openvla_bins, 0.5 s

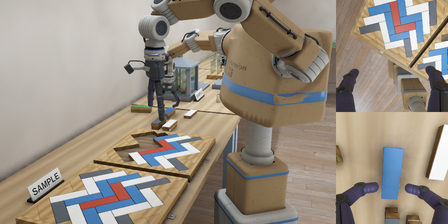R 4 -27 2053, 1 96 29, 95 8 -31, 45, tips 0 -31 130, 0 30 131. L -36 -9 1073, 1 96 30, -25 -28 92, 126, tips 0 75 146, 0 -74 147. Base. Camera 638, -1 -96 -30

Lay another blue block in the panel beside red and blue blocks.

130 132 135 128 129 128 91 128 128 128 128 128 128 128 128 128 128 128 128 255 128 128 128 128 128 128 128 128 128
